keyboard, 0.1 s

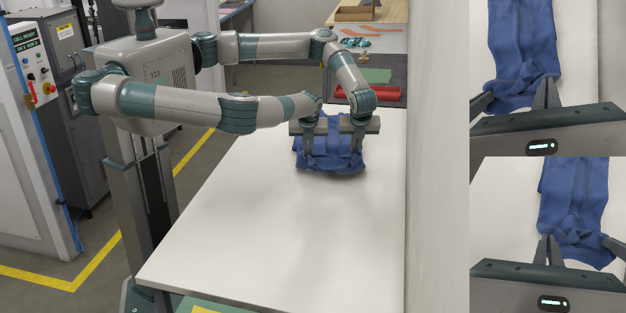R 211 749 1355, 7 89 44, 99 0 -15, 6. L 378 750 1345, 6 90 44, 99 1 -15, 4. Base. Camera 1687, -4 49 87, 100 7 0

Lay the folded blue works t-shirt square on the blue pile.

R> r2 w5 k1 x1 L> d1 r3 w4 k1 x4
